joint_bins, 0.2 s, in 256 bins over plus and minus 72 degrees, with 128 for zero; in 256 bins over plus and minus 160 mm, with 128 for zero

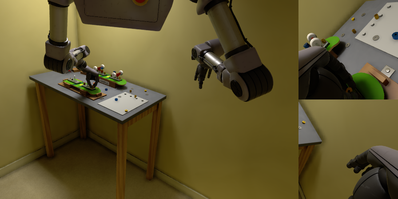R joints -36 30 139 9 -65 24, 306 -329 1006, 0 0 -100, 100 0 0, 96, tips 15 -12 123, 26 105 124, 5 106 125, -16 106 122, -40 102 103. L joints 8 14 82 42 -67 -54, 483 295 845, 0 2 -100, -69 72 1, 5, tips 16 -37 124, 21 -56 125, 5 -58 125, -11 -40 63, -27 -38 56. Torso joints 764. Base. Camera -693 -130 1348, 90 4 -43, 9 -99 8

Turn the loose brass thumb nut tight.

128 128 128 128 128 128 255 128 128 128 128 128 128 128 128 128 128 128 128 128 128 128 143 129 108 138 105 86 0 128 128 128 128 128 128 128 128 128 128 128 126 128 128 127 128 128 128 128
